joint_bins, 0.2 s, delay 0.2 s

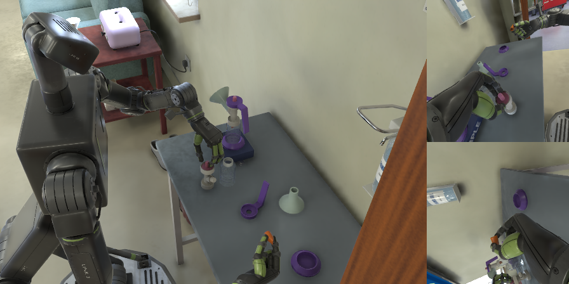R joints 3 21 17 90 108 -60 58, 503 -269 140, 29 81 50, 81 7 -59, 4, tips 15 33 124, 16 60 125, 7 45 63, -10 43 56, -22 42 51. L joints 27 35 -29 126 56 -80 17, 394 81 110, -10 -23 -97, -76 64 -8, 24, tips 15 -28 124, 24 -67 125, 5 -66 125, -10 -42 57, -22 -41 52. Torso joints 407. Base. Camera 242 -894 1095, 13 73 -68, 98 -17 0

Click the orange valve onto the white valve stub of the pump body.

128 128 128 128 128 128 128 0 128 128 128 128 128 128 128 128 128 128 128 128 128 128 128 136 123 114 133 106 114 135 153 128 128 128 128 128 128 128 128 128 128 127 129 128 128 129 128 128 128 128
